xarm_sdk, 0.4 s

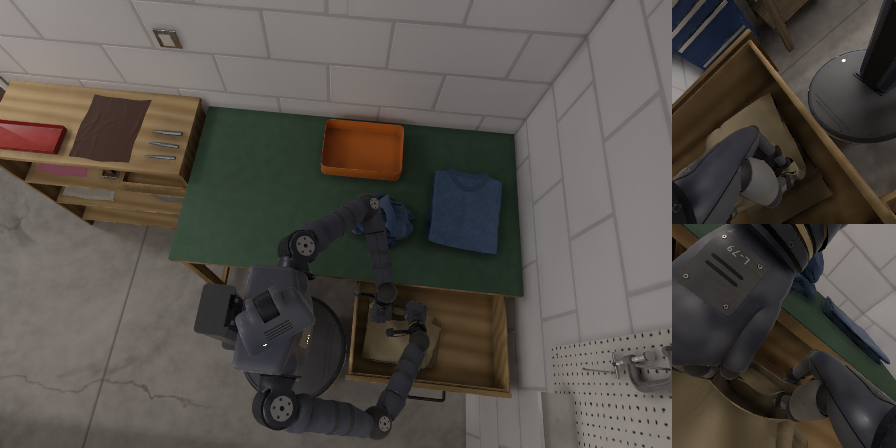R 489 146 725, 0 15 -99, 1 99 15, 0, tips 17 40 125, 21 53 126, 8 51 126, -13 48 122, -28 48 109. L 358 146 725, 0 40 -92, 1 92 40, 0, tips 13 -35 123, 21 -47 124, 3 -48 126, -13 -47 122, -28 -49 109. Base. Camera 223 -147 2361, -3 36 -93, 99 10 0
right.set_servo_cartesian([488.8, 145.7, 725.1, 171.6, 0.0, 179.3])
right.set_gripper_position(0)
right.move_thumb(16.7, 39.7, 124.6)
right.move_index(21.4, 53.1, 126.5)
right.move_middle(8.2, 51.2, 125.6)
right.move_ring(-12.8, 47.5, 121.9)
right.move_little(-28.0, 48.5, 109.1)
left.set_servo_cartesian([357.6, 146.2, 725.1, 156.7, -0.2, 179.5])
left.set_gripper_position(0)
left.move_thumb(13.3, -35.2, 122.5)
left.move_index(21.0, -47.0, 124.5)
left.move_middle(3.4, -47.7, 125.7)
left.move_ring(-12.9, -47.4, 122.2)
left.move_little(-27.7, -49.3, 108.7)
base.move(0.0, 0.0, 0.0)

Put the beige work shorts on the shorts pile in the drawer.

right.set_servo_cartesian([488.4, 152.7, 717.0, 171.1, 0.2, 179.3])
right.move_thumb(22.2, 83.8, 97.2)
right.move_index(18.5, 25.2, 112.0)
right.move_middle(4.7, 37.8, 118.2)
right.move_ring(-12.7, 47.6, 121.8)
right.move_little(-27.9, 49.2, 109.1)
left.set_servo_cartesian([356.5, 153.6, 715.5, 156.0, -0.5, 179.6])
left.move_thumb(20.8, -72.5, 102.0)
left.move_index(17.6, -24.0, 111.5)
left.move_middle(5.5, -35.0, 118.1)
left.move_ring(-12.8, -48.0, 121.6)
left.move_little(-27.7, -49.2, 108.7)
